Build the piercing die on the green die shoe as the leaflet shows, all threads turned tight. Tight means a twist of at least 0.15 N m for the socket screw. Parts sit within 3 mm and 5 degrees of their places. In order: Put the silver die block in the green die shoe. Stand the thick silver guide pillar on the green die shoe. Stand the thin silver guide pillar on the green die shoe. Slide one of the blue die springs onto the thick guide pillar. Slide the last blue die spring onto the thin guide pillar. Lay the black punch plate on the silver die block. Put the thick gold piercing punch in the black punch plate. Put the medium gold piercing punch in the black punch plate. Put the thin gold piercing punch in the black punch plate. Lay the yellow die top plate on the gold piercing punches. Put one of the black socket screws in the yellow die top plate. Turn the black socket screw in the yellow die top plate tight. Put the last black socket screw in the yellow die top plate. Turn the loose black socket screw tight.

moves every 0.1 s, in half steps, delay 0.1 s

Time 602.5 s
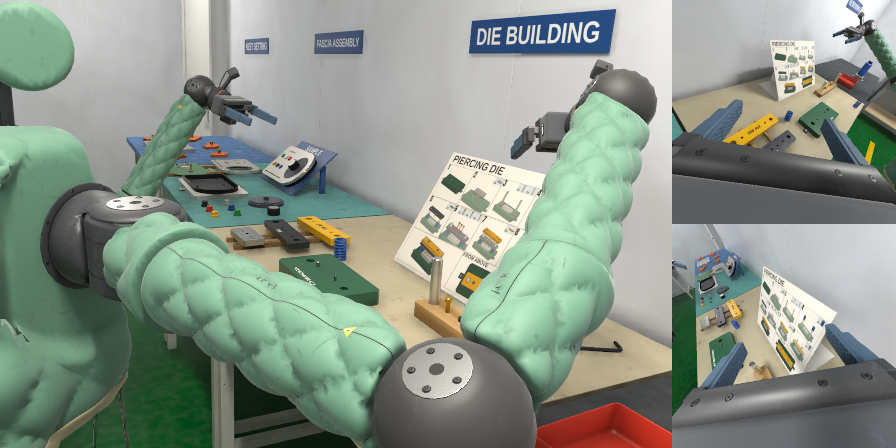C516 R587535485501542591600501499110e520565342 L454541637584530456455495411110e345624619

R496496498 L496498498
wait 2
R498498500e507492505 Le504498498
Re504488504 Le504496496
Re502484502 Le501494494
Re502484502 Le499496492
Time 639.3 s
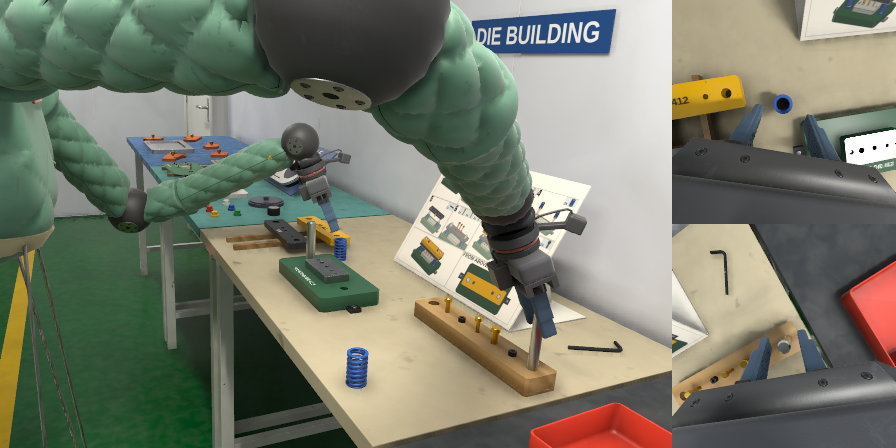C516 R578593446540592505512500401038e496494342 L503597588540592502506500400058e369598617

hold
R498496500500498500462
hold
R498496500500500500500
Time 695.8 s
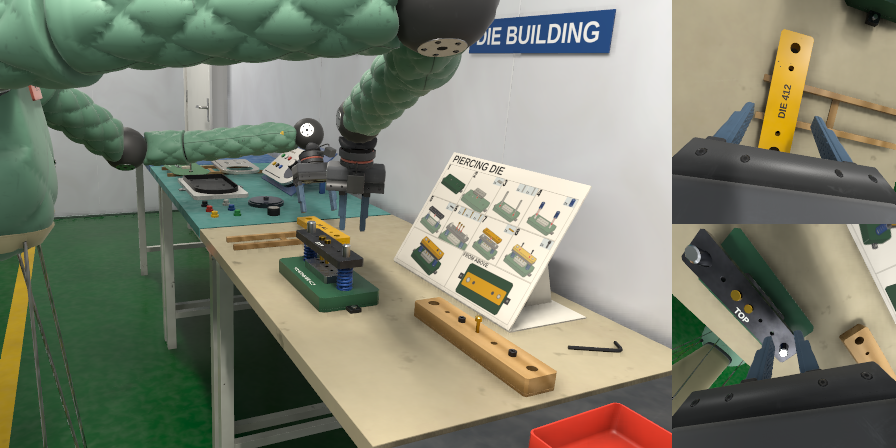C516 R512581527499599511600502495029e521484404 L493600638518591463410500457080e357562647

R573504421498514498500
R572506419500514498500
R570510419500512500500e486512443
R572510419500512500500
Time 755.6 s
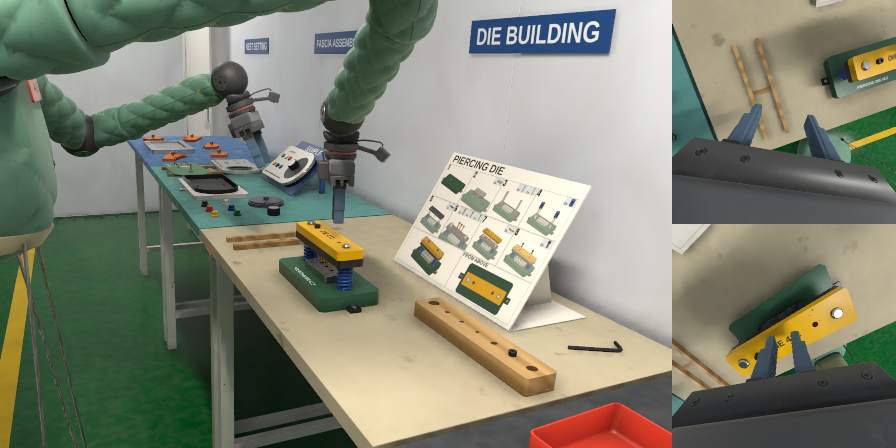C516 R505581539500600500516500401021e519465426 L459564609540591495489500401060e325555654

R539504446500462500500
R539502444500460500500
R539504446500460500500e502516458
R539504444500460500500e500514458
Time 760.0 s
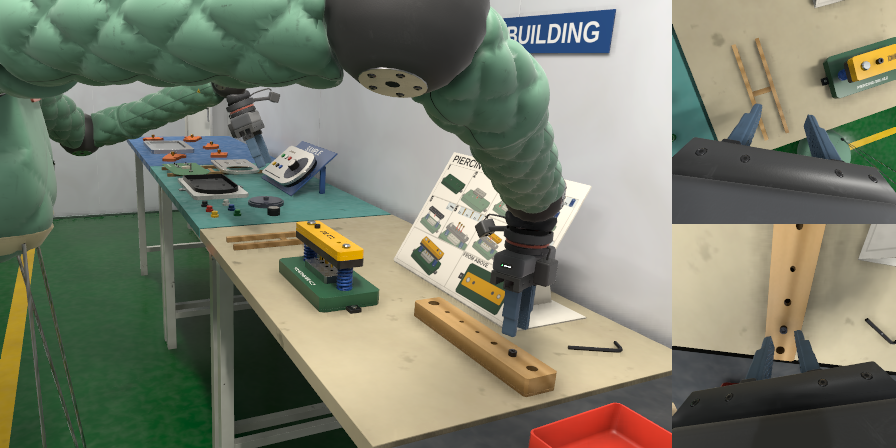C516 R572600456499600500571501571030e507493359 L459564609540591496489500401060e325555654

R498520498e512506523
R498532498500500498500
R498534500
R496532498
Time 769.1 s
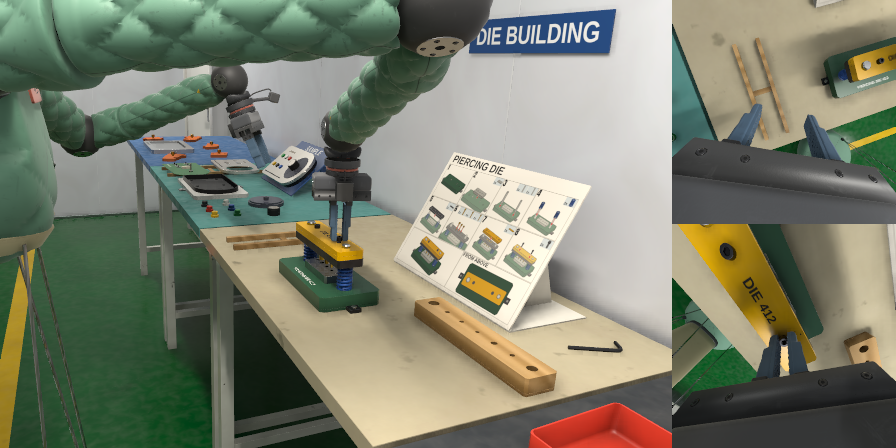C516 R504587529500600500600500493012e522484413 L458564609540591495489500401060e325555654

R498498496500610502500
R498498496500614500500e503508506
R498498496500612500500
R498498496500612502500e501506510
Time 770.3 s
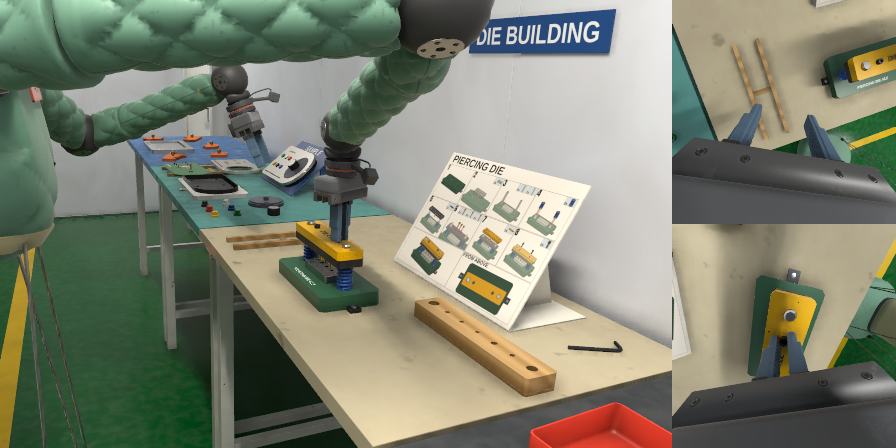C516 R504587529500600501424500435012e522484412 L459564609540591495489500401060e325555654

hold
hold
R500498498500500500500
hold
hold
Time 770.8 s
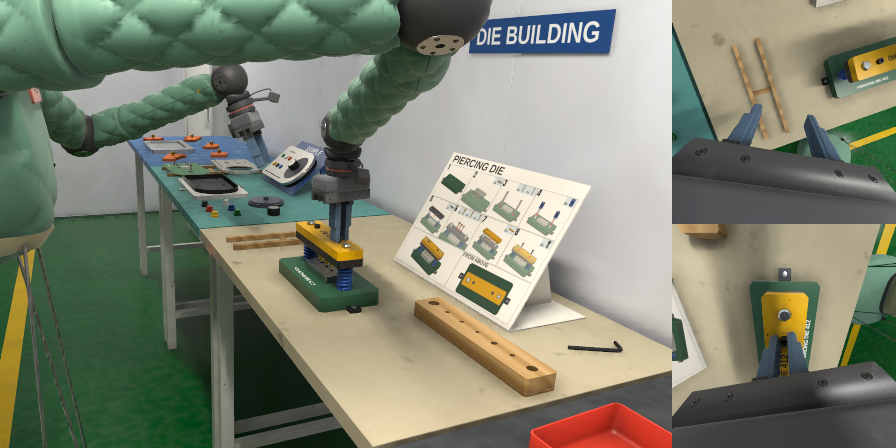C516 R504587529500600500421500439012e522483413 L459564609540591495489500401060e325555654

hold
hold
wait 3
R500498498500494500510
R498498498500460500507
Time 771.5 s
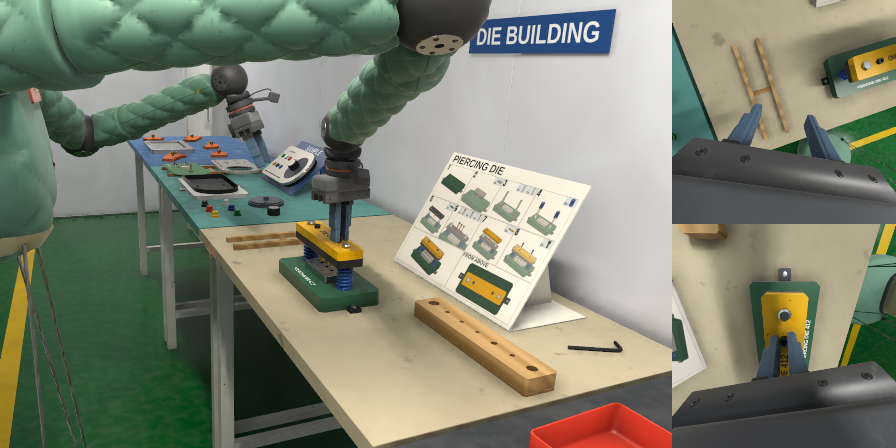C516 R504587529500600500421500439012e522484413 L458564609540591495489500401060e325555654

R498498498500422500500
R498498496500402500500e501504510
R498496496502394500500
R498496496502390500500
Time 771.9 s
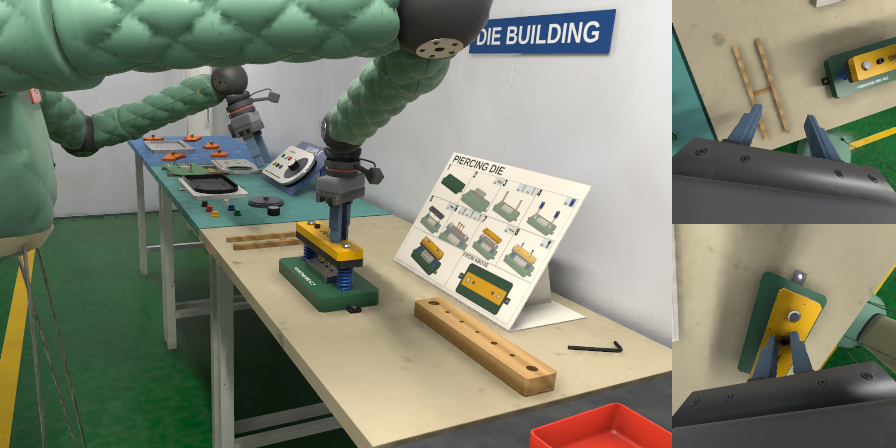C516 R504588529500600500456500410019e522484413 L459564609540591495489500401060e325556654

R498496496500390500500e503510506
R500496498500390500500e501500514
R500498498500394500500
R498498498502390498500
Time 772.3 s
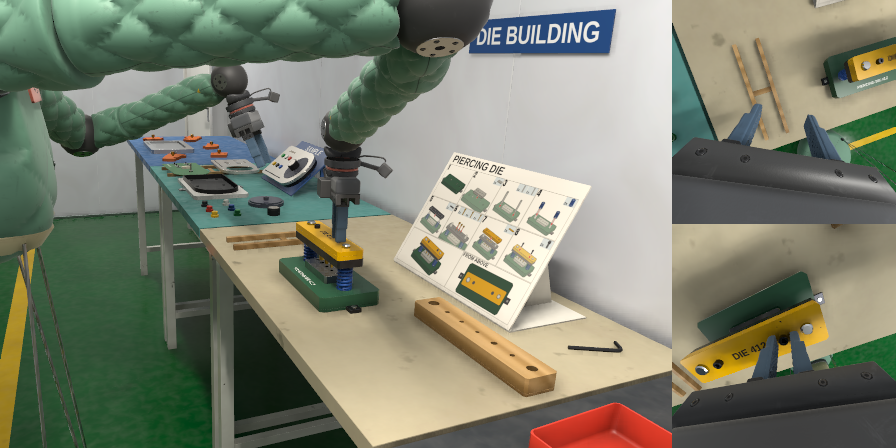C516 R504587529499600500541500409019e522483413 L459564609540591495489500401060e325555654

R498498496502390498500e501506508
R500496496502390500500
R500496498500392500500
R500498498500392500500e503510508
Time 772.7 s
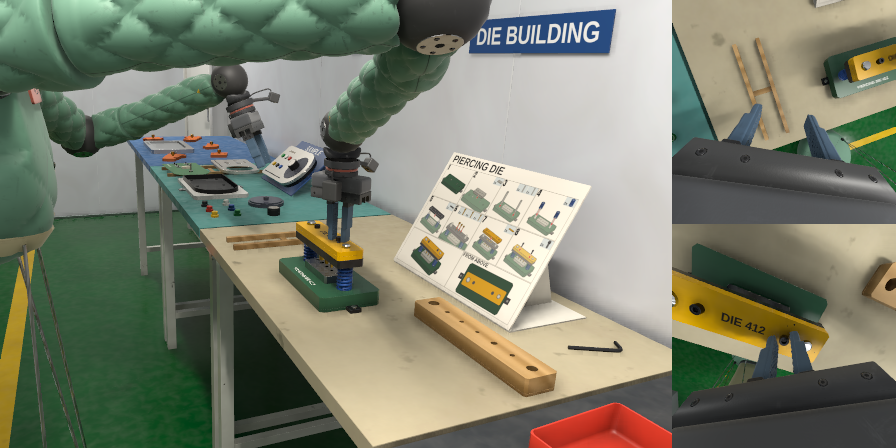C516 R504587529499600501593501464019e522484412 L458564609540591495489500401060e325556654

R498498498500392500500
R498498496500390500500e501502512
R498498496502390498500
R500496498502392500500
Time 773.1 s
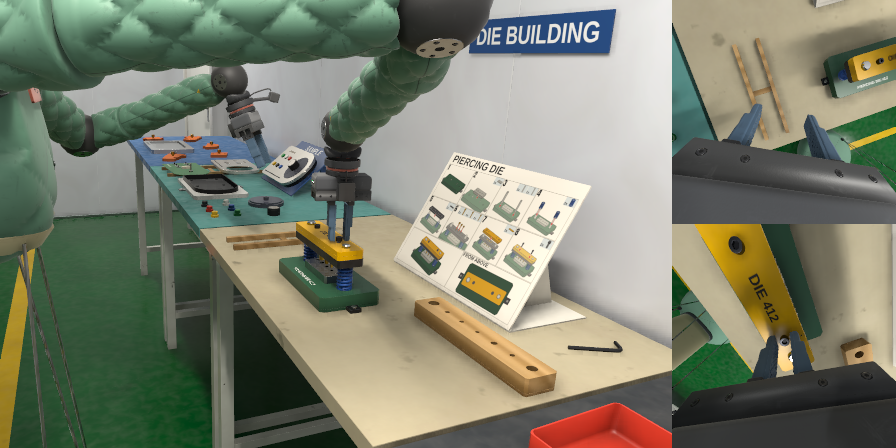C516 R504587529499600500595501532019e522484413 L459564609540591495489500401060e325555654

R500496498500392500500e503508506
R500496496500390500500
R498498496502390500500e501502510
R498498496502390500500
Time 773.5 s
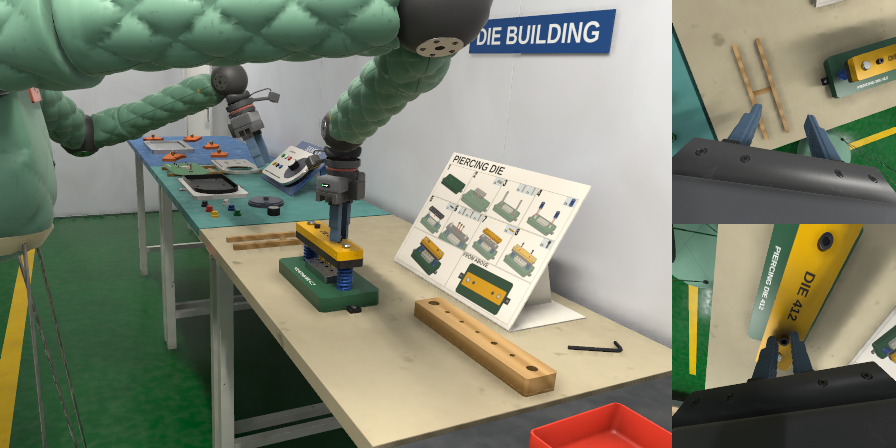C516 R504587529499600500536500593019e522484412 L459564609540591495489500401060e325555654

R500496498500392498500
R500498498500392498500e501506514
R500498498500392500500
R500496498500392500500
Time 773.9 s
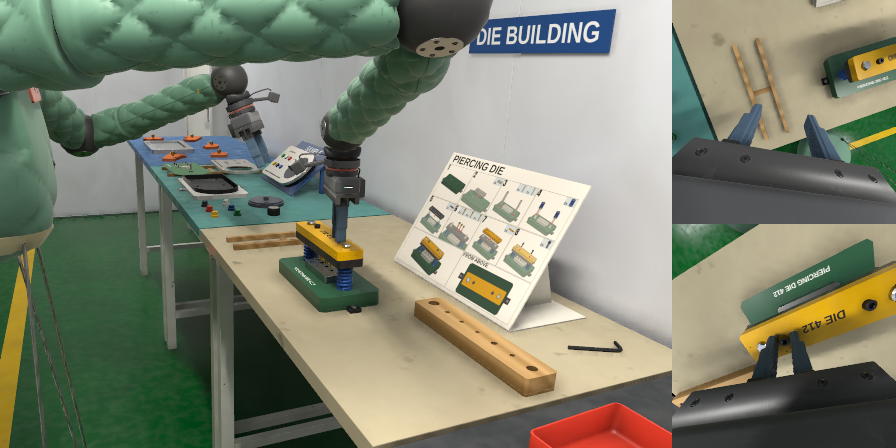C516 R504587529500600500460500592019e522484413 L458564609540591495489500401060e325555654

R498496496502390500500e501506508
R498498496502390500500
R500498496500398498482
R500498498500462500500
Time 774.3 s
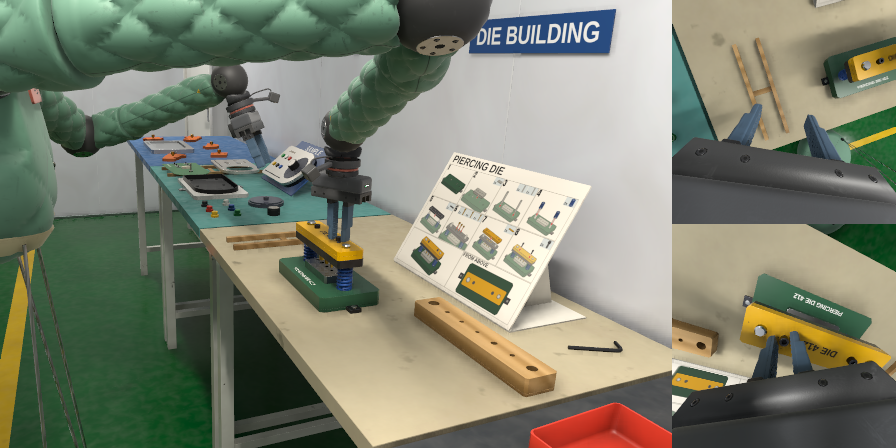C516 R504587529499600501407499537019e522484412 L458564609540591495489500401060e325556654

R498496498500544500500e501506514
R498498498500594500500
R498498498500606500500e501500512
R498498498500606500500
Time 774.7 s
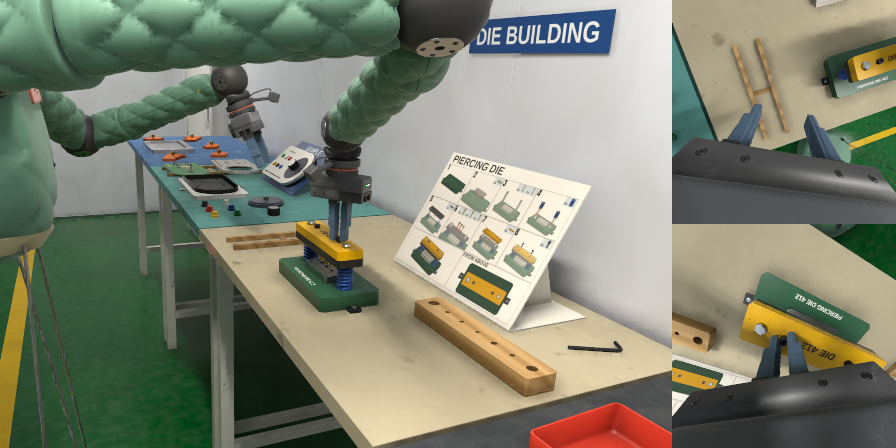C516 R504587529500600500423500563011e522484413 L459564609540591495489500401060e325555654

R500498496500608500500
R500498496500608502500e501508508
R500498496500608502500
R500498496500608500500
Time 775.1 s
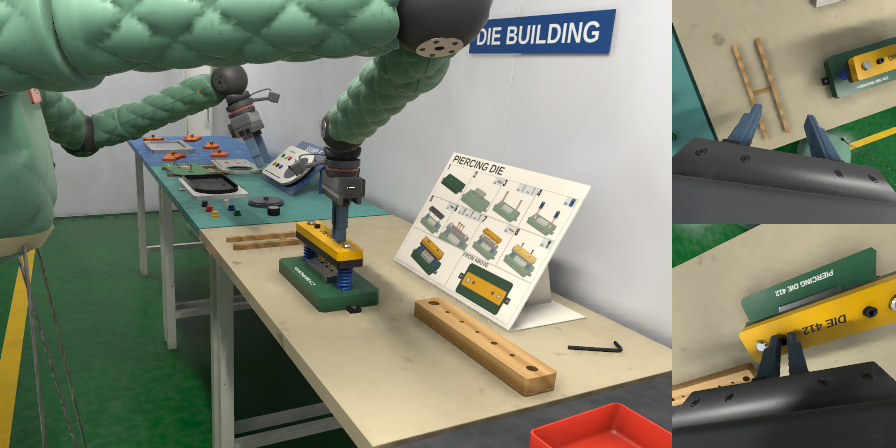C516 R504587529500600500480500598011e522484412 L458564609540591495489500401060e325556654

R498498496500610500500e503510508
R498498496500606500500
R498498496500606500500e501506514
R498498496500608500500
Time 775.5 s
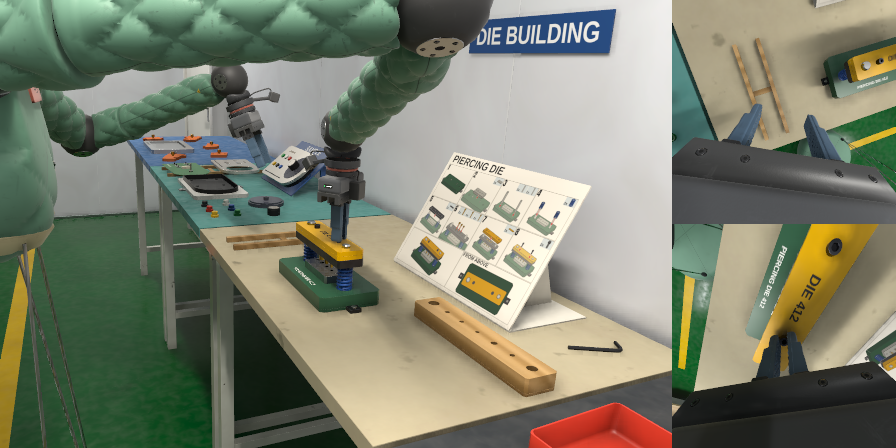C516 R504587529500600501562500579011e522484412 L459564609540591495489500401060e325555654

R498498496500608502500e501504510
R498498496500606502500
R498498496498608502500
R498498496498608502500e501504514
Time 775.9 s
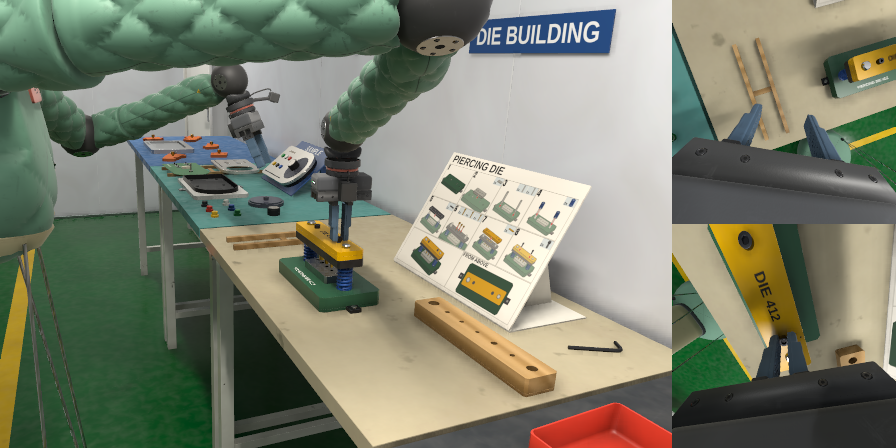C516 R504587529500600501597500522011e522484412 L459564609540591495489500401060e325555654

R498498496500608500500
R498498496500608500500
R498498496500606502500e503512506
R498498496500606502500
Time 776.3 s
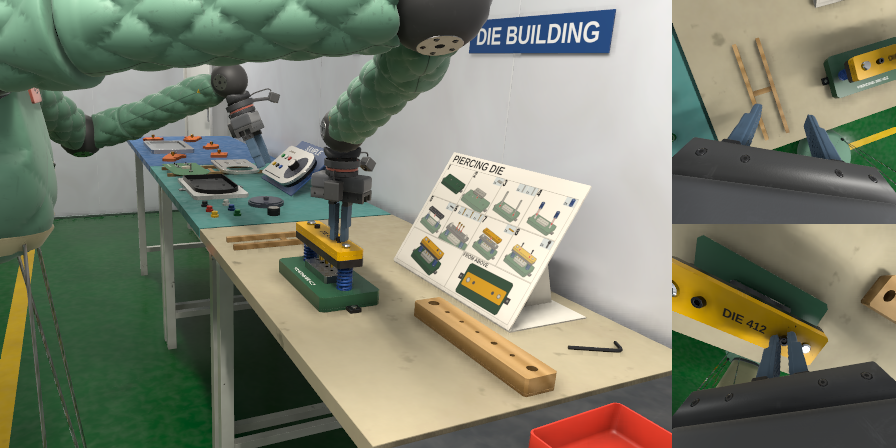C516 R504587529500600501579500439011e522484412 L458564609540591495489500401060e325555654

R498498496500608502500e501504512
R498498496500610502500
R498498496498610502500
R498498496498606502500e501506512
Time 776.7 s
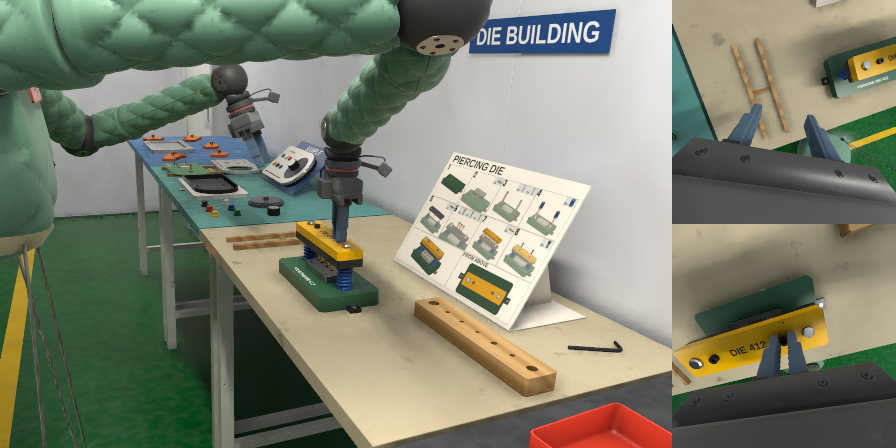C516 R504587529500600501523501403011e522484412 L458564609540591495489500401060e325555654

R498498496500608502500
R498498496500608500500
R498498496500606500500e501506514
R498498496500574500500
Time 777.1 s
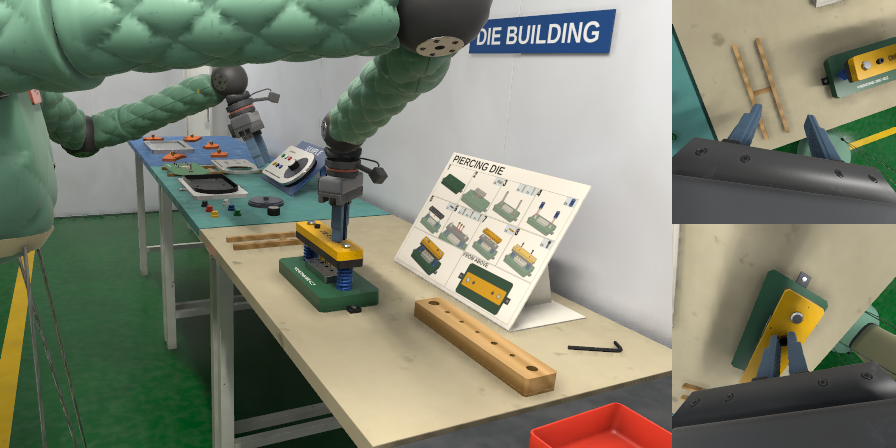C516 R504587529500600501441501419011e522484412 L458564609540591495489500401060e325556654

R498498496500532502500
hold
hold
R498498498500456500510
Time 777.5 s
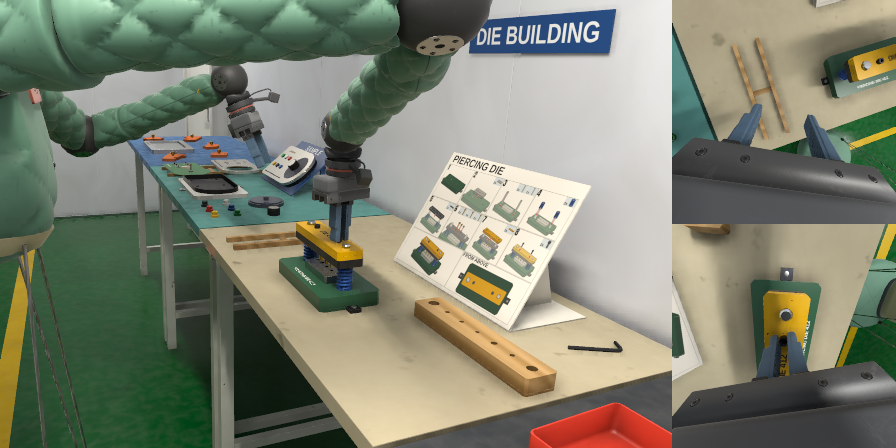C516 R504587529500600501424500435011e522484412 L458564609540591495489500401060e325556654

R498498498500412500507
R498498496500392500500e501506514
R498498496500390498500
R498496498500390498500
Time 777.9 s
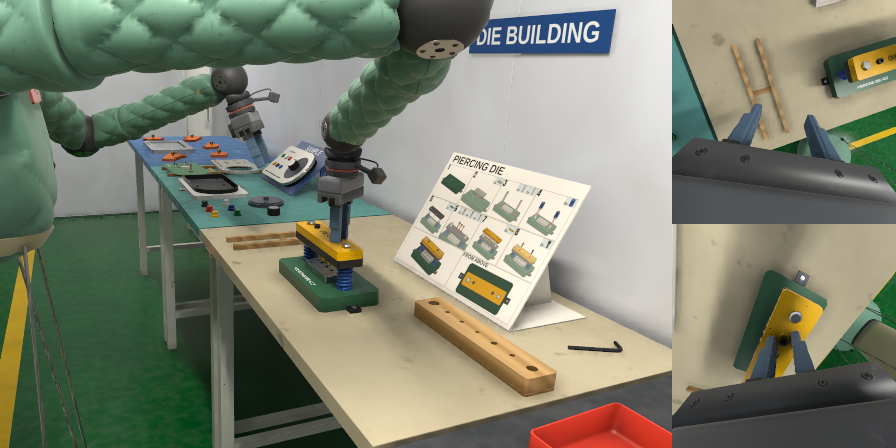C516 R504587529499600500473500404018e522484412 L459564609540591495489500401060e325555654

R498498498500392500500e501506512
R500498498500390500500
R500496498502392500500
R498496496502392500500e502510504
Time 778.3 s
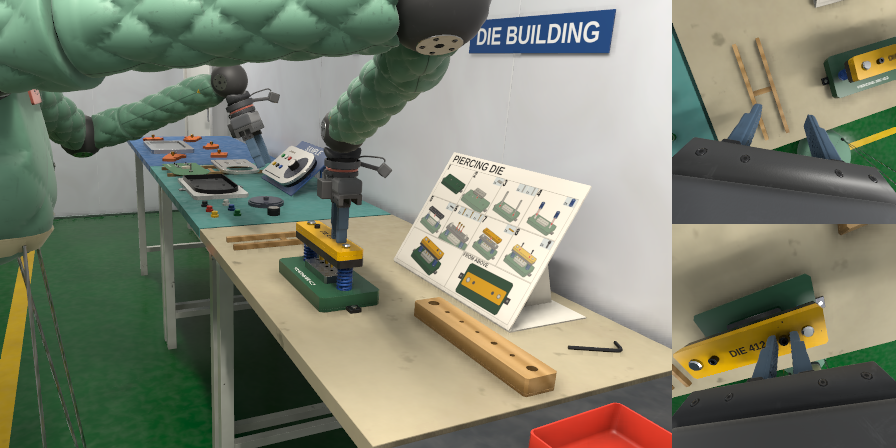C516 R504587529500600500540500408018e522484413 L458564609540591495489500401060e325556654

R500498496502390500500
R500498496500390498500e501502514
R500500498500390498500
R498496498500392500500
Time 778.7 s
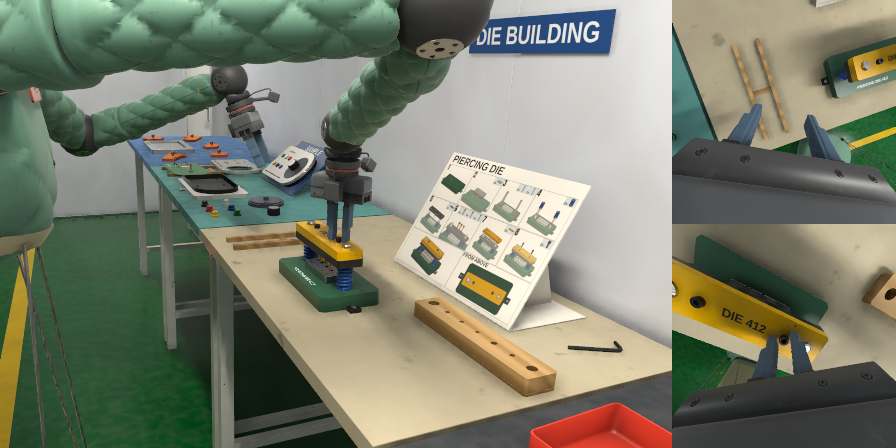C516 R504587529500600500593500464018e522484412 L458564609540591495489500401060e325555654

R498496498500394500500e501504510
R500496496502392500500
R500496498502390500500
R498498496500390500500e503510508
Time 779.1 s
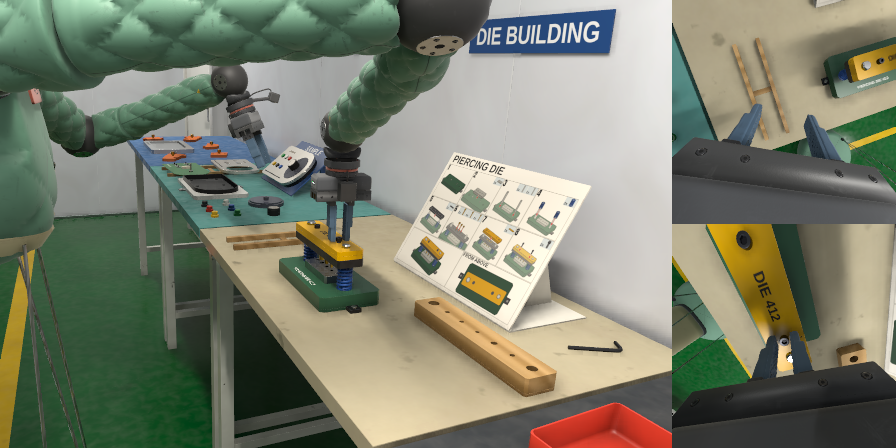C516 R504587529500600501587500548018e522484412 L459564609540591495489500401060e325556654

R498498496500392500500
R500498498500390500500e501504514
R500500498502392500500
R500496498502390498500e501504508
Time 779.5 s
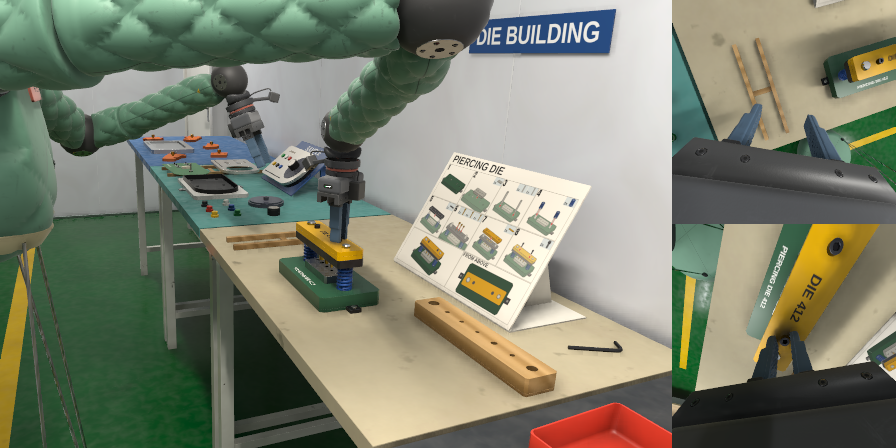C516 R504587529499600500537500593018e522484412 L458564609540591495489500401060e325555654

R498496496500390498500
R498496496500390500500e501502512
R498498498500390500500
R500498498502392500500
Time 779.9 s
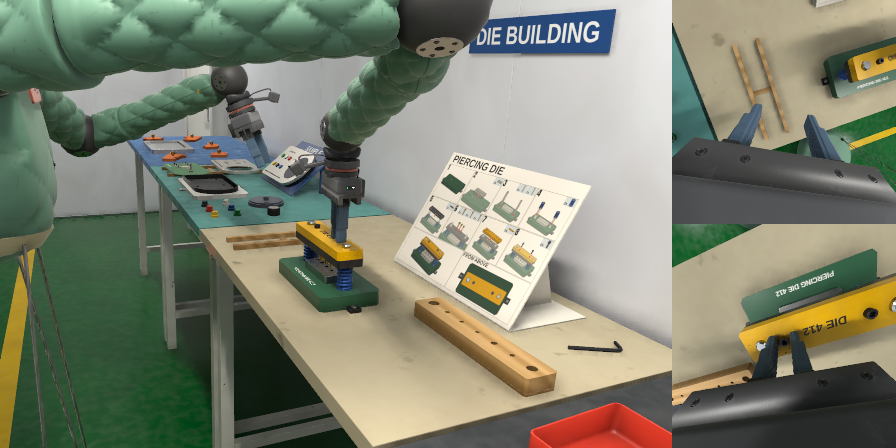C516 R504587529500600500460500592018e522484413 L459564609540591495489500401060e325555654

R500498498500392500500e501506512
R500498496500390498500
R498496498500408498482
R498498496500478500500e503508506
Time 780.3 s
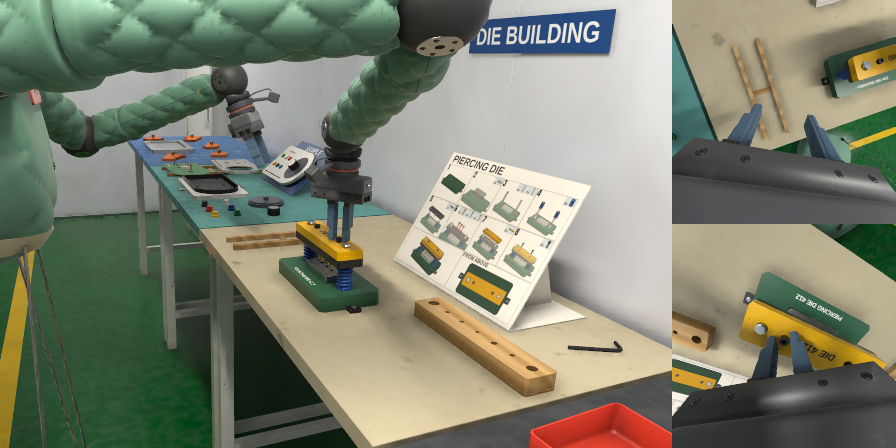C516 R504587529500600500404500528018e522484413 L459564609540591495489500401060e325556654

R500498496500560500500
R498498496500602500500e501502512
R498498496500612500500
R498498496500614502500
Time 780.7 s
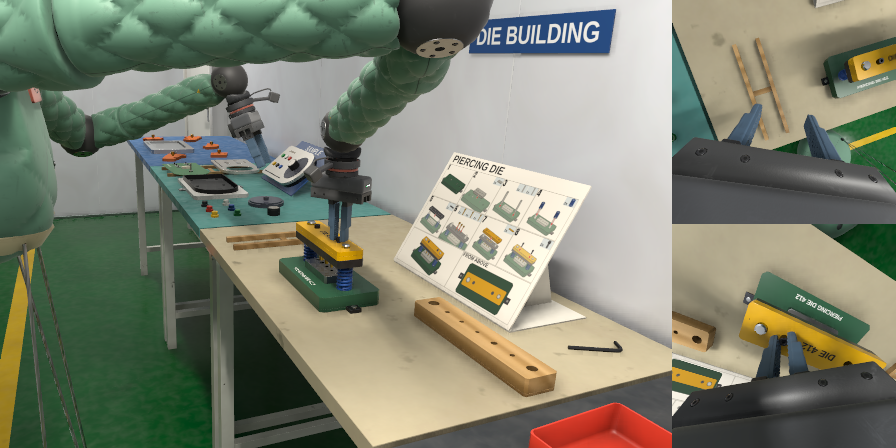C516 R504587529500600500423500563012e522484413 L458564609540591495489500401060e325556654

R498498496500614502500e501508510
R498498496500612500500
R498498496500612500500
R498498496500612502500e503510506
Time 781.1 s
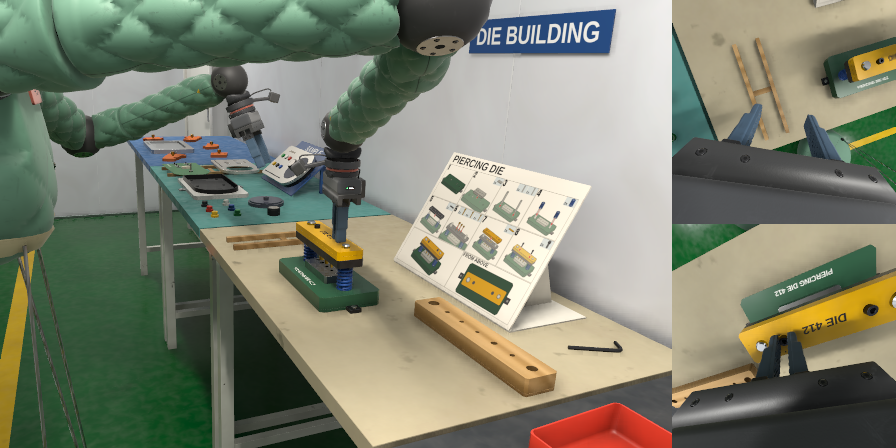C516 R504587529500600500482500598012e522484413 L458564609540591495489500401060e325556654

R498498496500610502500
R498498496500612500500e501504514
R498498496500610500500
R498498496500610502500e501506510
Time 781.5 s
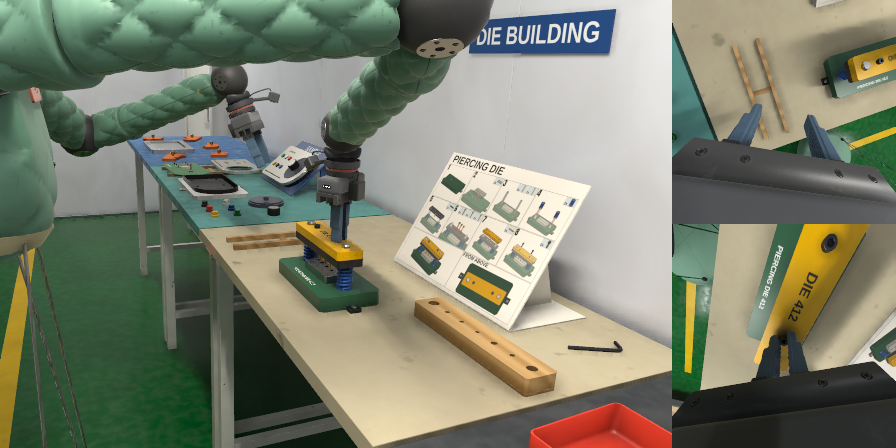C516 R504587529500600501567499575012e522484412 L458564609540591495489500401060e325555654

R498498496500612502500
R498498496500610502500
R498498496500612502500e501508512
R498498496498612502500
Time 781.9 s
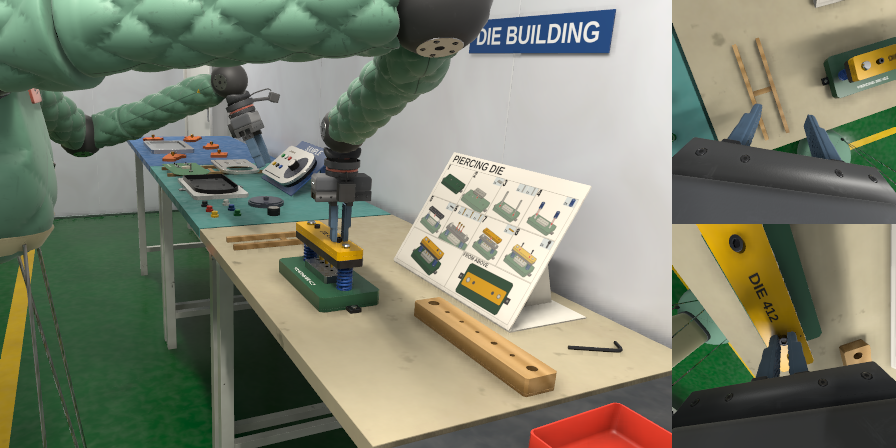C516 R504587529500600501600500504012e522484412 L459564609540591495489500401060e325556654

R498498496498612502500
R498498496500610502500e501508512
R498498496500610500500
R498498496500612500500
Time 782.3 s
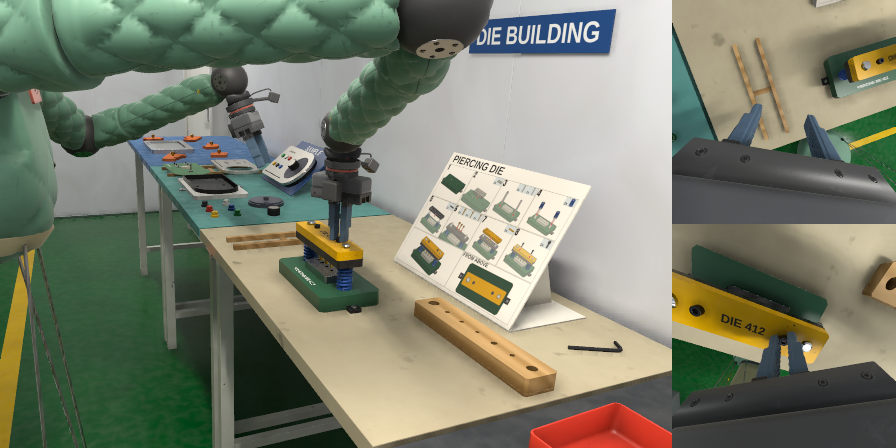C516 R504587529500600501572501431012e522484412 L459564609540591495489500401060e325555654

R498498496500610502500e501506512
R498498496500610502500
R498498496500610502500
R498498496500612502500e501510512
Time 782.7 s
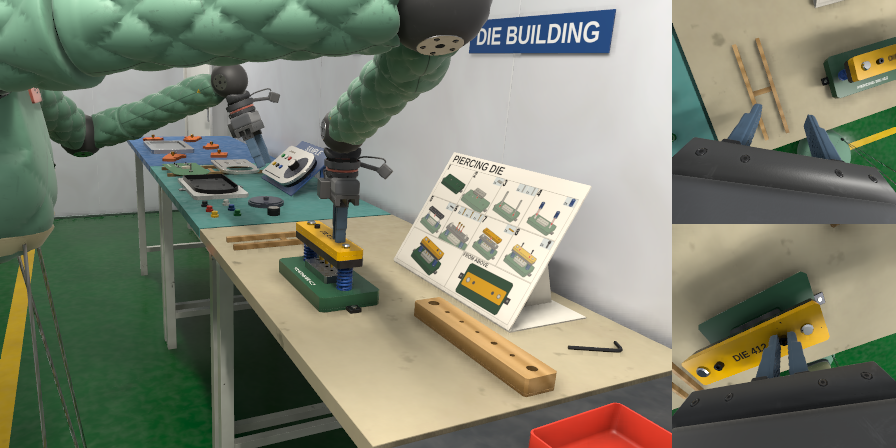C516 R504587529500600501500501400012e522484412 L458564609540591495489500401060e325555654

R498498496500610502500
R498498496498610502500
R498498496498602502500e501506514
R498498496500568500500
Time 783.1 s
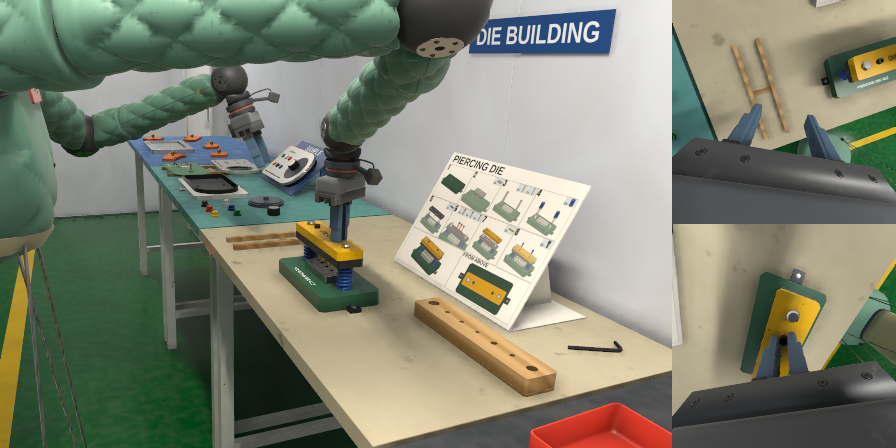C516 R504588529500600501429500430012e522484412 L459564609540591495489500401060e325556654

R498498496500526500500
hold
hold
R498498496500454500510
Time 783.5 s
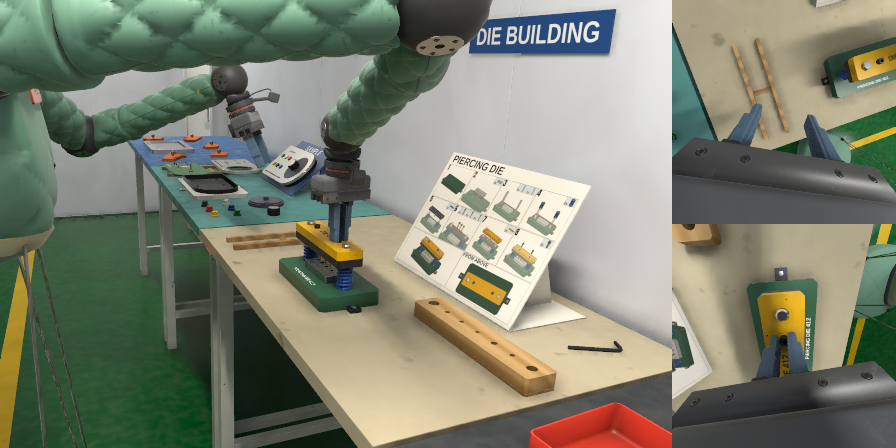C516 R504588529500600501416500446012e522484412 L459564609540591495489500401060e325556654

R498498496500410500506
R498498496500390500500e503510508
R500498498500388500500
R500498498500388498500e501502514
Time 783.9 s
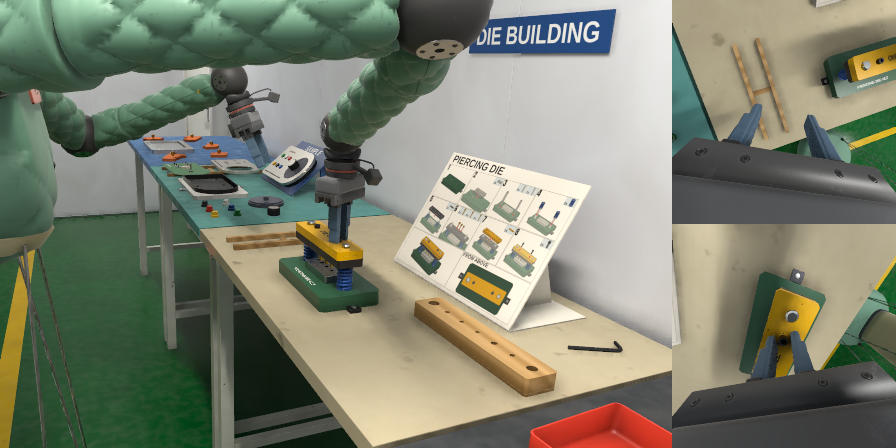C516 R504587529499600500462500408018e522484412 L459564609540591495489500401060e325555654

R500500498502388498500
R500496498502386500500
R500496498500386500500e501504512
R500496496500388500500
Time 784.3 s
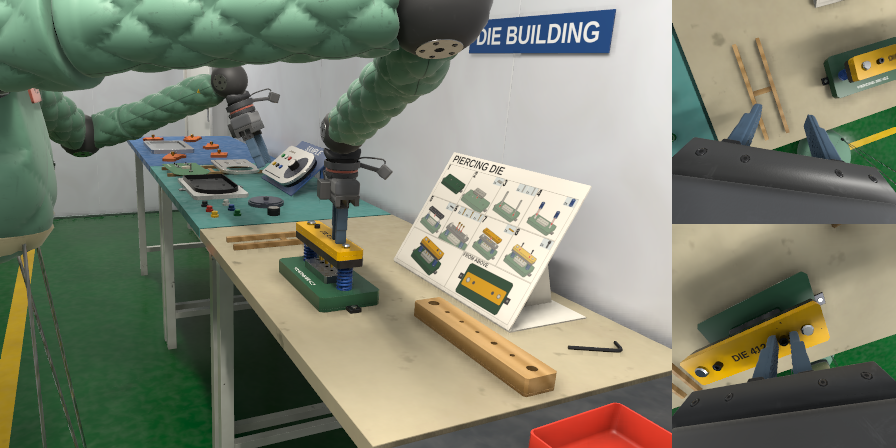C516 R504588529499600501542501409018e522484413 L458564609540591495489500401060e325555654

R498496498500390500500
R498498498502388500500e501504510
R500498498502388498500
R500498496502386498500
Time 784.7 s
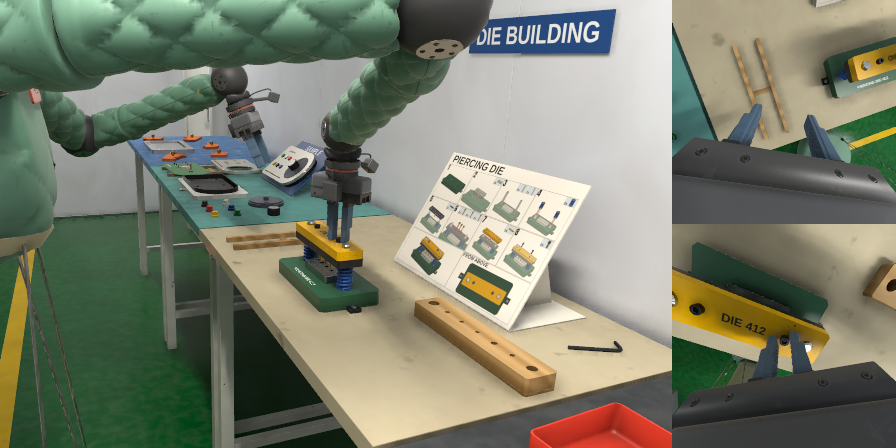C516 R504588529499600500594501466018e522484413 L459564609540591495489500401060e325556654

R498498496500386500500e503512506
R498498496500388500500
R500496498500388500500e501504514
R500498498500388500500
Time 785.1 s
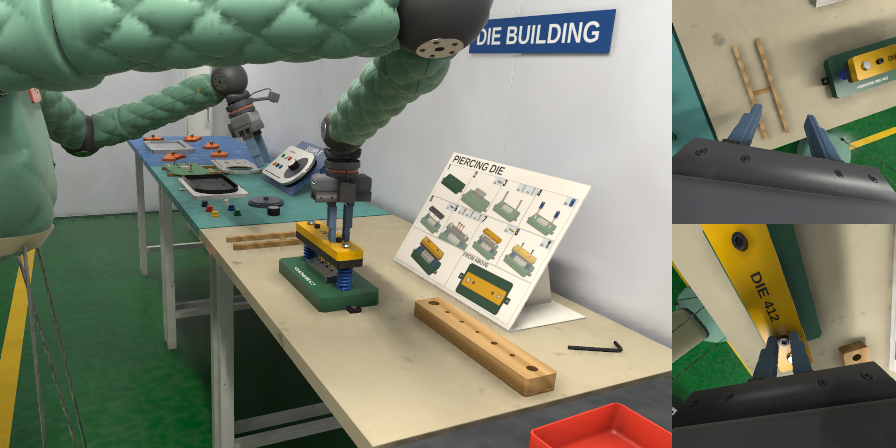C516 R504588529500600500589500545018e522484413 L459564609540591495489500401060e325555654

R500496498502388500500e501504510
R498498496502386500500
R498496496502390498500
R498498496500388498500e501504512
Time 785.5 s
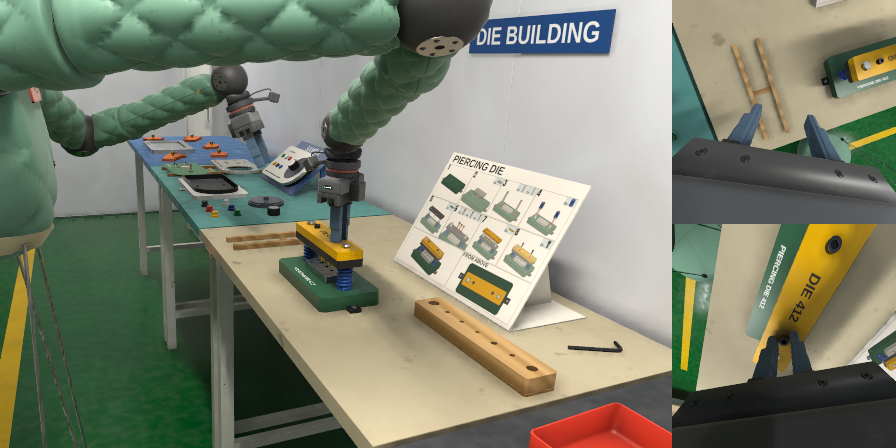C516 R504588529499600501538500592018e522484412 L459564609540591495489500401060e325555654

R500498498500390500500
R500498498500386500500
R500498498500388500500e503506506
R500496496500390500500
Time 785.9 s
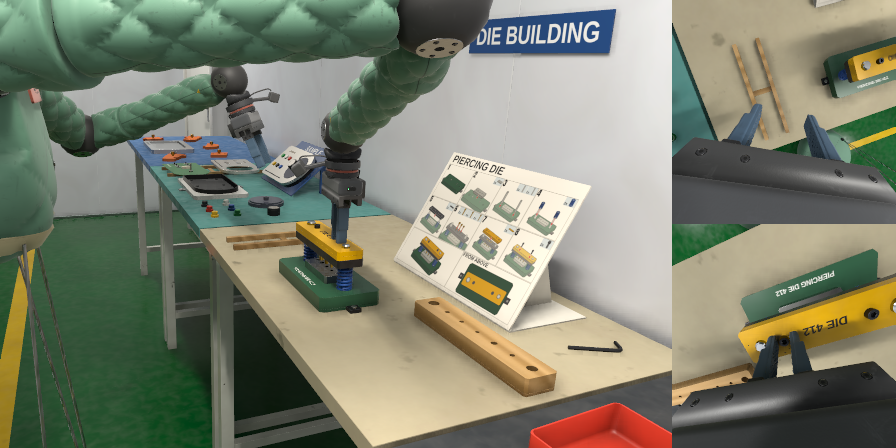C516 R504588529500600500459499591018e522484412 L458564609540591495489500401060e325555654

R498496498500388500500e501502512
R498498498502388500500
R498498498502402498482
R500498496500476498500e501502512
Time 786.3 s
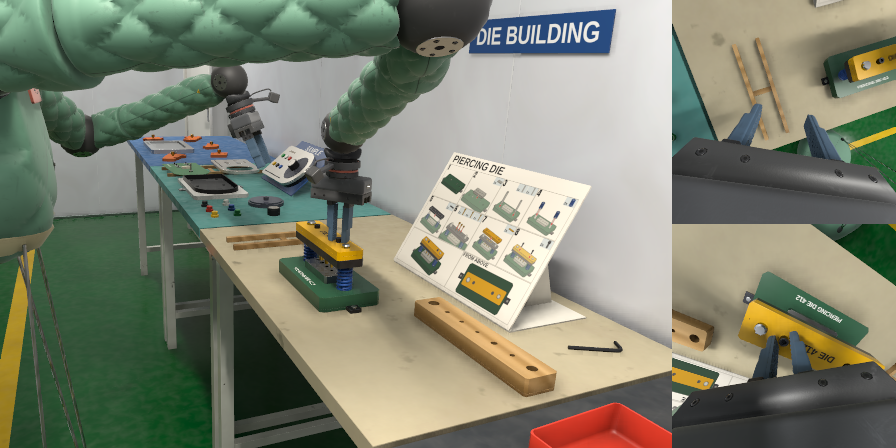C516 R504588529499600500406499535018e522484413 L458564609540591495489500401060e325556654

R500498496500556500500
R498498496500602502500
R498498496500610500500e501506512
R498498496500614500500
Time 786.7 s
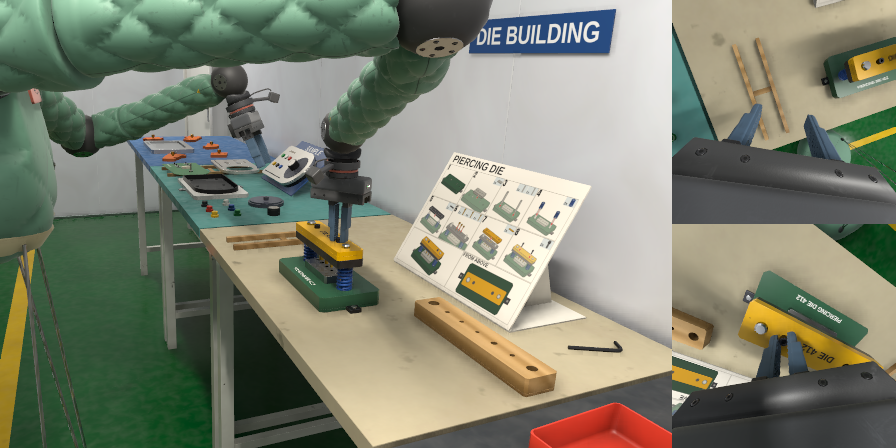C516 R504588529500600501420499560011e522484413 L458564609540591495489500401060e325556654

R498498496500614502500
R498498496500610502500e501508512
R498498496500612502500
R498498496500610502500
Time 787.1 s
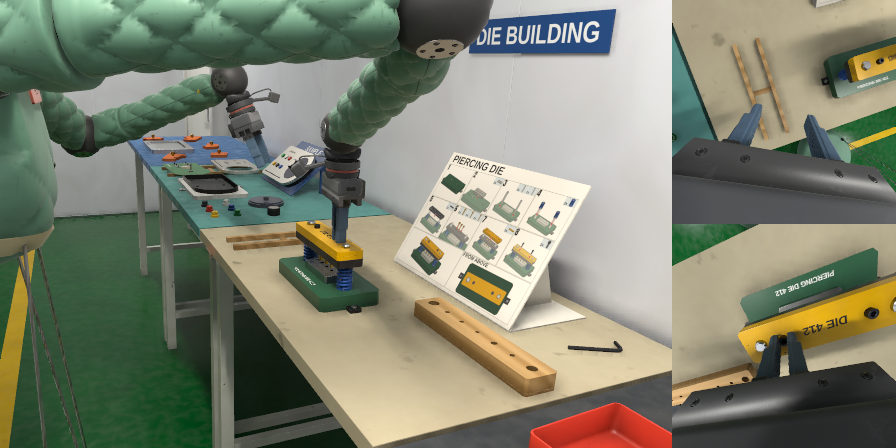C516 R504588529500600501479499598011e522484413 L459564609540591495489500401060e325556654

R498498496500612502500e501508512
R498498496500612500500
R498498496500612500500
R498498496500610502500e501508512
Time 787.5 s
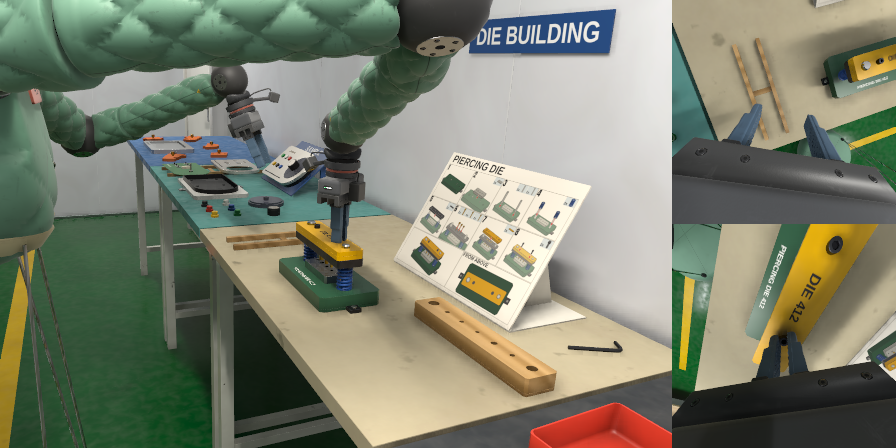C516 R504588529500600501556499583011e522484413 L459564609540591495489500401060e325556654

R498498496500612502500
R498498496498610502500
R498498496498610502500e501506514
R498498498500612502500
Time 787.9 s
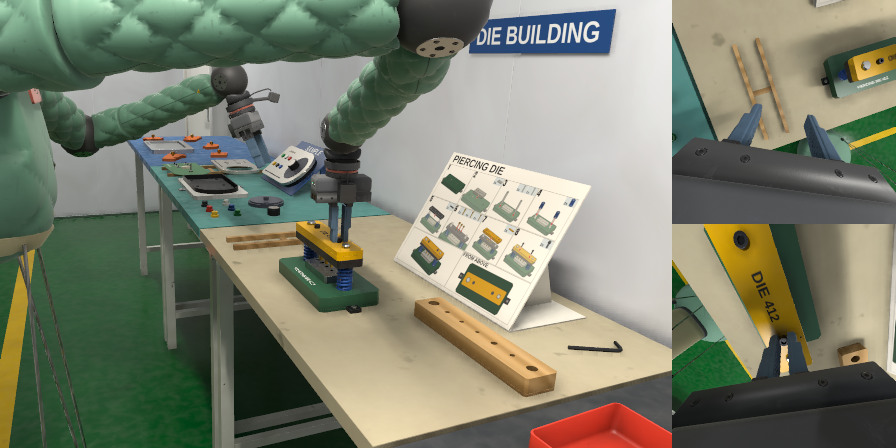C516 R504588529500600501598500519011e522484412 L458564609540591495489500401060e325556654

R498498498500610500500
R500498496500612500500
R500498496500612502500e501506512
R500498496500614502500
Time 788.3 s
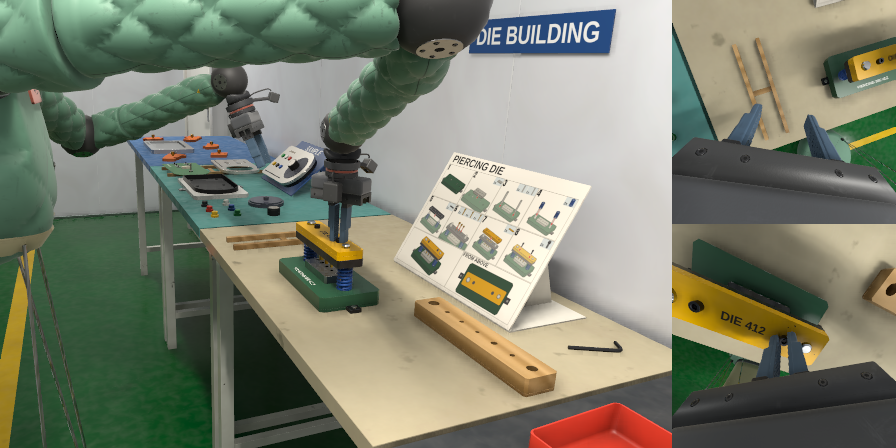C516 R504588529500600501582500443011e522485412 L459564609540591495489500401060e325556654

R500498498500614500500
R500498498500612500500e501506512
R500498496500610500500
R500498496500612502500
